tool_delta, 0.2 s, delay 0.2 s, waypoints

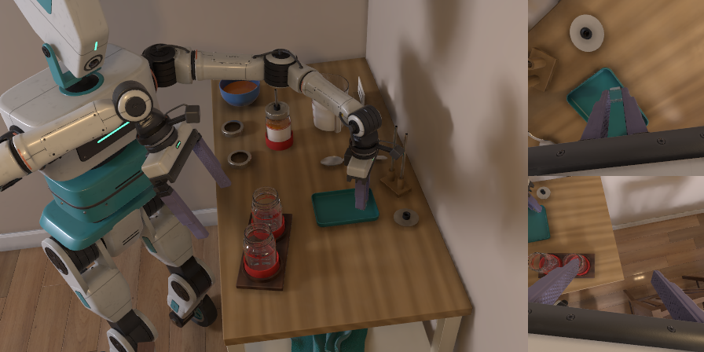R -162 791 788, 41 90 -11, -26 0 -97, 128. L 171 1088 1075, 1 100 0, -38 0 -92, 21. Base. Camera 1163, -5 67 74, 100 8 0

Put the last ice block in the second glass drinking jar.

R500500500500500500500 L449566455500499489479 B499500500
